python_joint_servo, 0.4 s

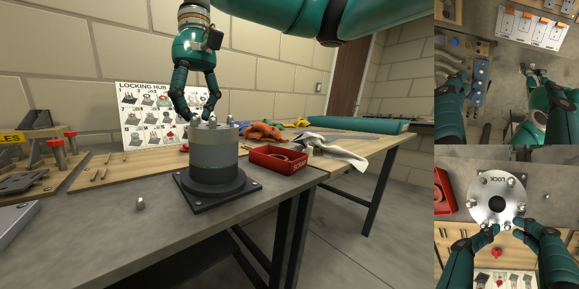R joints 98 76 -59 114 102 -98 -25, 444 -231 1002, 0 0 -100, 6 100 0, 20, tips 0 -19 146, 12 18 147, -12 18 146. L joints 27 135 19 85 -44 114 -72, 339 403 1263, 0 0 -100, 0 -100 0, 126, tips 0 75 145, 12 -74 147, -12 -74 147. Torso joints 433. Base. Head -40 15. Camera 175 -60 1018, 74 -62 -26, -64 -77 0
right.servo_j([1.704, 1.328, -1.023, 1.983, 1.778, -1.714, -0.432])
right.gripper.move(0.020)
right.move_thumb(0.000, -0.019, 0.146)
right.move_index(0.012, 0.018, 0.147)
right.move_middle(-0.012, 0.018, 0.146)
left.servo_j([0.478, 2.357, 0.329, 1.481, -0.769, 1.982, -1.258])
left.gripper.move(0.126)
left.move_thumb(0.000, 0.075, 0.145)
left.move_index(0.012, -0.074, 0.147)
left.move_middle(-0.012, -0.074, 0.147)
torso.move(0.433)
base.move(0.000, 0.000, 0.000)
head.move(-0.698, 0.262)

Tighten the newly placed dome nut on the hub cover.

right.servo_j([1.662, 1.307, -0.970, 1.977, 1.759, -1.738, -1.360])
right.move_middle(-0.012, 0.017, 0.146)
left.servo_j([0.475, 2.357, 0.329, 1.483, -0.769, 1.980, -1.258])
